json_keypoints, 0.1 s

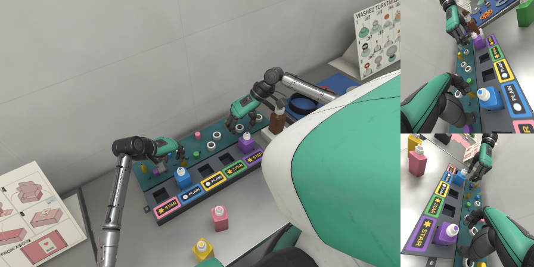R 514 -187 117, 0 0 -100, 29 96 0, 45, tips 15 17 125, 24 77 126, 6 77 126, -10 41 64, -22 39 56. L 520 96 116, 2 0 -100, -34 94 -1, 45, tips 15 -17 125, 24 -77 126, 6 -77 126, -10 -39 62, -21 -39 57. Base. Camera 45 194 776, 61 -27 -74, -50 -86 -10
{"right": {"points": [514.2, -187.0, 237.4, 504.5, -218.4, 117.5, 523.1, -156.5, 117.2], "thumb": [14.9, 17.1, 124.6], "index": [24.0, 76.7, 125.5], "middle": [6.4, 76.7, 125.6], "ring": [-10.1, 40.6, 63.7], "little": [-21.8, 39.1, 55.8]}, "left": {"points": [517.5, 96.0, 235.8, 509.6, 126.1, 115.5, 531.3, 65.3, 116.1], "thumb": [15.0, -17.1, 124.6], "index": [24.2, -76.5, 125.7], "middle": [6.4, -76.7, 125.8], "ring": [-9.9, -39.3, 62.3], "little": [-21.4, -39.5, 57.1]}, "base": [0.0, 0.0, 0.000]}

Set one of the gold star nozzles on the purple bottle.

{"right": {"points": [556.7, -194.0, 226.0, 536.7, -219.5, 106.0, 577.6, -169.5, 106.0], "thumb": [14.8, 17.3, 124.6], "index": [24.0, 76.1, 125.6], "middle": [6.3, 76.1, 125.7], "ring": [-10.2, 40.0, 66.1], "little": [-20.6, 37.8, 57.5]}, "left": {"points": [560.1, 106.7, 224.2, 546.2, 130.0, 102.9, 590.5, 83.5, 106.0], "thumb": [14.9, -17.6, 124.6], "index": [24.2, -76.4, 125.7], "middle": [6.4, -76.6, 125.8], "ring": [-10.0, -39.2, 64.3], "little": [-20.8, -39.6, 59.2]}}
